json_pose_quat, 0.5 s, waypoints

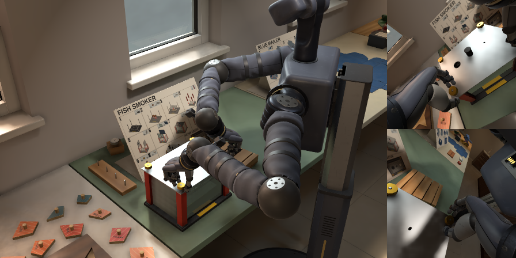R 265 110 186, 0 0 -100, -47 -88 0, 33, tips 15 23 124, 24 71 125, 6 71 125, -10 40 66, -22 39 59. L 351 312 184, 0 0 -100, -89 46 0, 32, tips 15 -23 124, 24 -70 125, 6 -71 125, -10 -41 66, -21 -39 60. Base. Camera -74 1307 1062, 30 -79 -53, -94 -35 -1
{"right": {"position": [0.265, 0.110, 0.186], "rotation": [0.002, 0.970, -0.244, 0.000], "gripper": 0.033, "thumb": [0.015, 0.023, 0.124], "index": [0.024, 0.071, 0.125], "middle": [0.006, 0.071, 0.125], "ring": [-0.010, 0.040, 0.066], "little": [-0.022, 0.039, 0.059]}, "left": {"position": [0.351, 0.312, 0.184], "rotation": [0.003, 0.519, -0.855, 0.001], "gripper": 0.032, "thumb": [0.015, -0.023, 0.124], "index": [0.024, -0.070, 0.125], "middle": [0.006, -0.071, 0.125], "ring": [-0.010, -0.041, 0.066], "little": [-0.021, -0.039, 0.060]}, "base": [0.000, 0.000, 0.000]}

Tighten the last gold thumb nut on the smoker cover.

{"right": {"position": [0.265, 0.111, 0.186], "rotation": [0.002, 0.966, -0.258, 0.001], "gripper": 0.022, "thumb": [0.015, 0.027, 0.124], "index": [0.024, 0.062, 0.126], "middle": [0.006, 0.064, 0.125], "little": [-0.021, 0.039, 0.059]}, "left": {"position": [0.351, 0.311, 0.185], "rotation": [0.002, 0.505, -0.863, -0.003], "gripper": 0.021, "thumb": [0.015, -0.030, 0.124], "index": [0.024, -0.064, 0.125], "middle": [0.006, -0.063, 0.125]}}
